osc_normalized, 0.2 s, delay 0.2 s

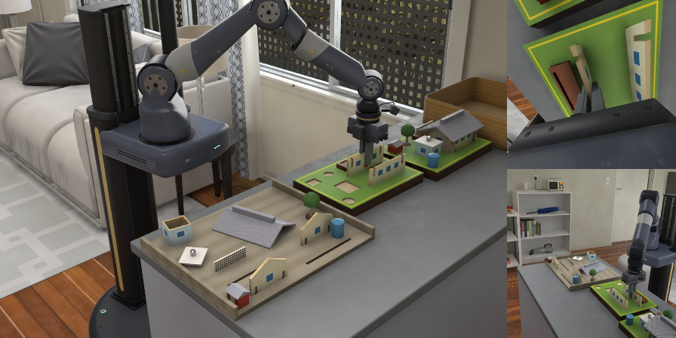R 542 320 59, 0 0 -100, 98 -18 0, 5. Base. Camera 1328 -1075 822, -59 68 -44, 76 64 -3

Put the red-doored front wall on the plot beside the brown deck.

[0.000, 0.000, 0.000, 0.000, 0.000, 0.000, 0.60, 0.000, 0.000, 0.000]
